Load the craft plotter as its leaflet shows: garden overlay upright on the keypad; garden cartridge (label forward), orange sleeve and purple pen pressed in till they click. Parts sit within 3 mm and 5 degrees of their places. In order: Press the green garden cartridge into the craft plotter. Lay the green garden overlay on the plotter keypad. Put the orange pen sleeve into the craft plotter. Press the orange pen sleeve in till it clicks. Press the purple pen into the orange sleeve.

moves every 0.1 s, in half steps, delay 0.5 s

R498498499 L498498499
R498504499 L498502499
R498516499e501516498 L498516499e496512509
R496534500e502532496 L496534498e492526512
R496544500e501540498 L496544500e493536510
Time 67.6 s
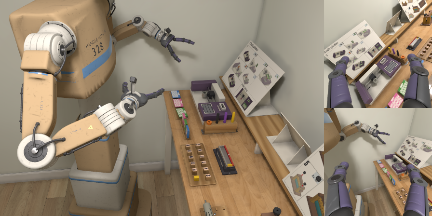C535 R484636475522517596597504477126t500426646i500574647e421629380 L533651595584536459448533422126t500575646i500426647e424642613

R498546499e500542500 L497544501e495536506
R498544499e501540498 L498542499e498536505
R498536499e502538496 L498536499e497534507
R498522499e504532495 L498522499e499530513
Le500514511
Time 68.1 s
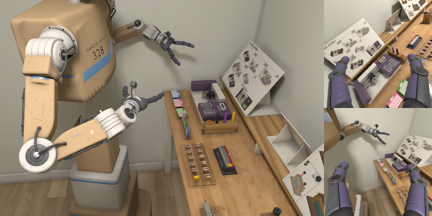C535 R484642476521517596597504478126t500426646i500574647e421632380 L533657595584536459447533422126t500575646i500426647e423644615

L497498501
hold
hold
hold
R500508496499504502500t500509500i500491500 L491508491498500504500
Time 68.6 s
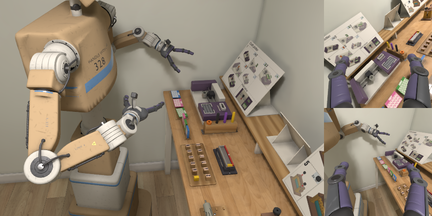C535 R485652476522517596597504477126t500426646i500574647e422643379 L533667595584536459447533422126t500575646i500426647e422654617

R501520492498508504500t500512500i500488500 L482522481495502506500
R504542482496516509500t500511500i500489500 L467544466491504511500
R504564471492526514500t500508499i500490499 L452562450486504518500
R500588456486534518500t500506500i500489500 L434578433481504522500
R490606443481538522500t500505500i500489500 L418586419480504526500
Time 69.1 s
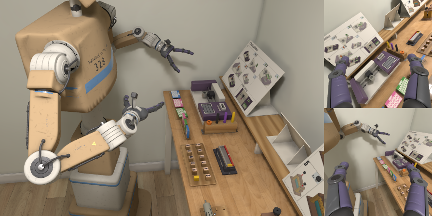C535 R485652475522517596597504477126t500426646i500573647e422643379 L533667595584536459447533422126t500575646i500426647e422654618

R479614429476538524500t500506500i500488500 L412580412477504527500
R465616421473538525500t500507500i500489500 L410570412476506529500
R450614410470538524500t500508500i500489500 L410560412477506527500
R435612401464536526500t500508500i500488500 L409552409475504526500
R419604392462532527500t500508500i500488500 L407540408475502526500
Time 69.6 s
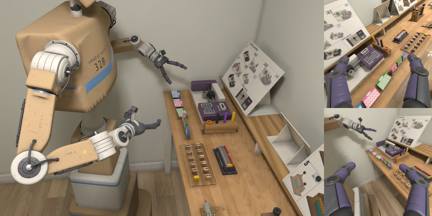C535 R486669467539528588589513456096t500442646i500555647e412643379 L520683582576543451441514420126t500575646i500426647e415656611

R408592387460530526500t500508500i500488500 L410530412476502524500
R410572392462524522500t500508500i500488500 L423518422478502521500
R417554406465520519500t500511500i500488500 L438510433481500518500
R442532434476514514500t500512500i500494500 L459506455488500512500
R465518460485508509500t500512500i500495500 L476502476492500507500
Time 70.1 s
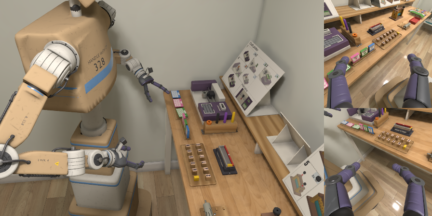C535 R474701442554560559565515426068t500453646i500538647e393636379 L496701557563547439439481423126t500575646i500426647e400657597

R484508482491504505500t500512500 L490500489
Rt500507498i500487496
Rt500504500i500499500
hold
Rt500501501
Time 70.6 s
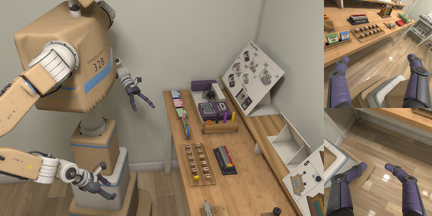C535 R453718417550581530549502413038t500469646i500523647e381624378 L478705539556546431444460428126t500575646i500426647e390654586

hold
R501496503 L501498503
R503496503i500501500 L502498505
hold
R501496503 L501498503
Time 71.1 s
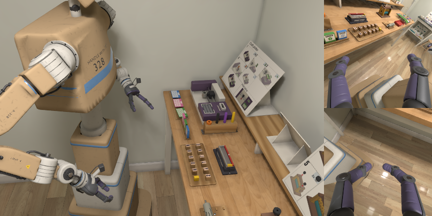C535 R452719416549583527548500413025t500478646i500519646e380623379 L478705538555546430444458428126t500575646i500426647e389654585

hold
hold
B500500502
B502501507
B504502515
B505503524
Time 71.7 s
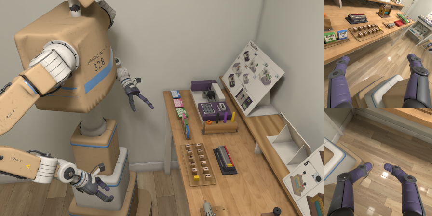C535 R452718416549583527548500413026t500478646i500521647e380623379 L478705538555546430444458428126t500575646i500426647e389654586

B506504533
B508505541
B510506546
B512507554
B513508560
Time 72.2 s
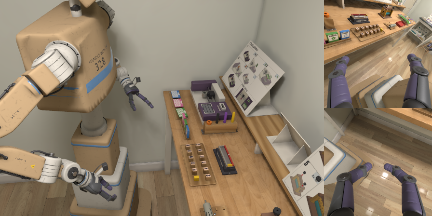C535 R456718417548583529551500414026t500478646i500521647e383623378 L478705540558546432446459426126t500575646i500426647e388654585

B513509565
B514510570
B515510575
B516510578
B517511581
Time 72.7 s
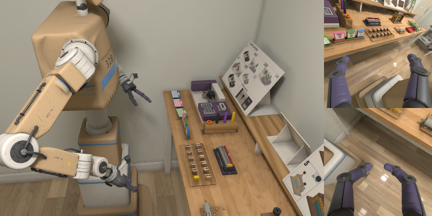C535 R476718428542583537565500424026t500478646i500521647e409623376 L476705553569546443460459418126t500575646i500426647e381654582

B517512583
B517512582
B517511582
B517511582
B517511581
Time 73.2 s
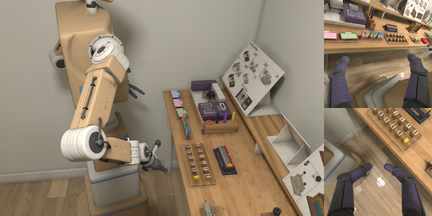C535 R504718451531583547584500445026t500478646i500521647e452623383 L469705571581546464484459410126t500575646i500426647e370654573

B516511578
B515510573
B514509569
B513509564
B512508559
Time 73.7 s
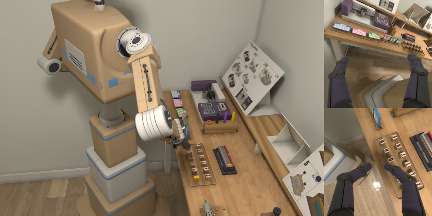C535 R525718486514583554597500474026t500478646i500521647e497623405 L456705589588546491512459410126t500575646i500426647e360654560

B511507553
B509506545
B508505538
B507504530
B505503522
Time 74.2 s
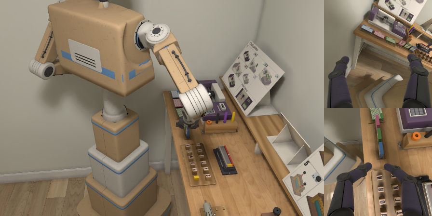C535 R535718519500583556600500500026t500478646i500521647e530623434 L440705601588546515536458416126t500575646i500426647e356654547

B503501513
B501500506
hold
hold
hold
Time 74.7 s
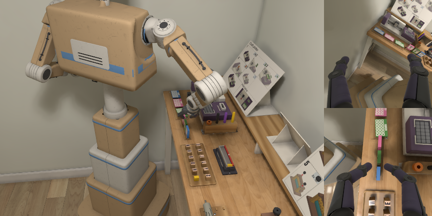C535 R536718538492583555599500515026t500478646i500521647e545623456 L431705605585546527548458422126t500575646i500426647e355654539

hold
E498500
E485500
E459501
E427503
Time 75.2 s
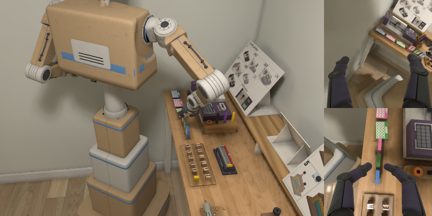C535 R536718540491583555599500516026t500478646i500521647e547623459 L430705605584546529549459423126t500575646i500426647e355654538

E395504
E370504
E353505
E348505
E353505
E370504
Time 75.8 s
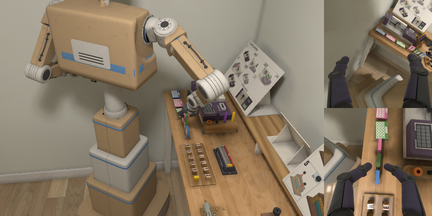C535 R536718540491583555599500516026t500478646i500521647e547623459 L430705605584546529549458423126t500575646i500426647e355654538

E395503
E428502
hold
hold
hold
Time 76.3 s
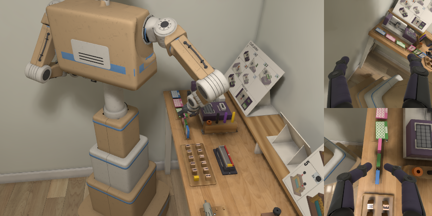C535 R536718540491583555599500516026t500478646i500521647e547623459 L430705605584546529549458423126t500575646i500426647e355654538

hold
hold
hold
hold
R500520500500504500500
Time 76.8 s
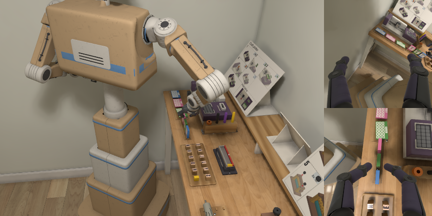C535 R536718540491583555599500516026t500478646i500521647e547623459 L430705605584546529549458423126t500575646i500426647e355654538

R499542502498506499500
R498546510498506499500
R496540518
R496536522
R495534524
R495530524
R497526520
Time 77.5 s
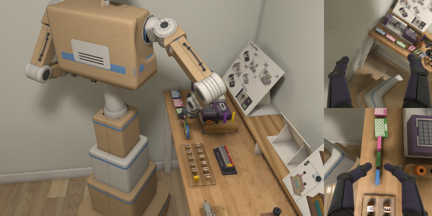C535 R536723540492583555599500514026t500478646i500521647e544627460 L430705605584546529549458423126t500575646i500426647e355654538

R498514512
hold
hold
hold
Rt500506500i500494500
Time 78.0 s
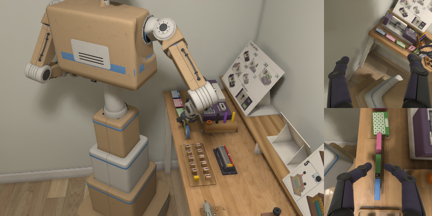C535 R536734546493583555599500512026t500478646i500521647e540638465 L430705605584546529549458423126t500575646i500426647e355654538

hold
Rt500506500
Rt500506500i500494500
Rt500506500i500494500
Rt500506500i500494500
Rt500506497i500491496
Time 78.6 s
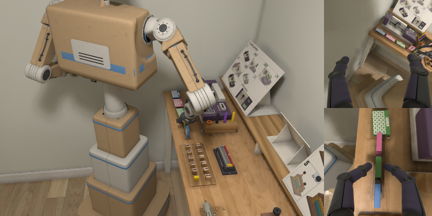C535 R535736547493583555599500512024t500480646i500520647e539641466 L430705605584546529549458423126t500575646i500426647e355654538

Rt500517491i500474486
Rt500527483i500461473
Rt500529481i500458469
Rt500529482i500458470
hold
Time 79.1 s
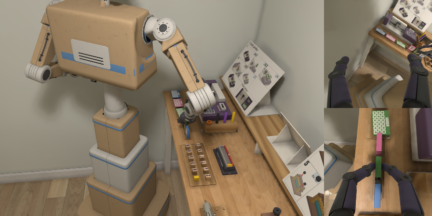C535 R535736547493583555599500512009t500488647i500513648e539640466 L430705605584546529549458423126t500575646i500426647e355654538

hold
R498474499
R500448500
R507428505
R517420513
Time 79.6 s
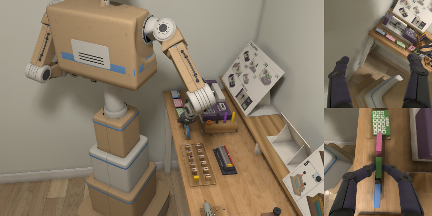C535 R535736547493583555599500512005t500490645i500512646e539641466 L430705605584546529549458423126t500575646i500426647e355654538

R537428522
R560438535e565454526
R577458545e564468541
R586476551e555484548
R592488551
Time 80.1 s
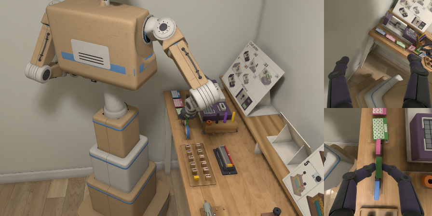C535 R536726548493583555599500512005t500490645i500512646e543634463 L430705605584546529549458423126t500575646i500426647e355654538

R590494550
R592494551
R590494550
R592496551
R588496549
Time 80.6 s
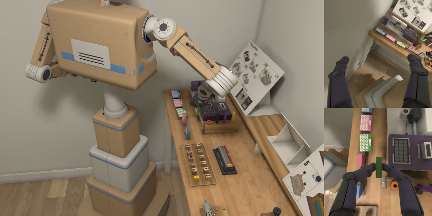C535 R553713557493583555599500512005t500490645i500512646e558625471 L430705605584546529549458423126t500575646i500426647e355654538

R572494541
R551494529
R528494517
hold
hold
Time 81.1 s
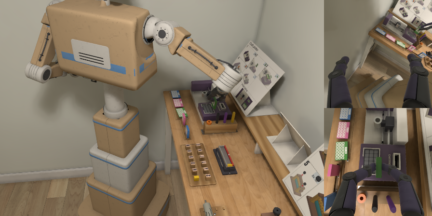C535 R579712571492583555599501513005t500490645i500512646e565630486 L430705605584546529549458423126t500575646i500426647e355654538

hold
hold
hold
hold
R496496499
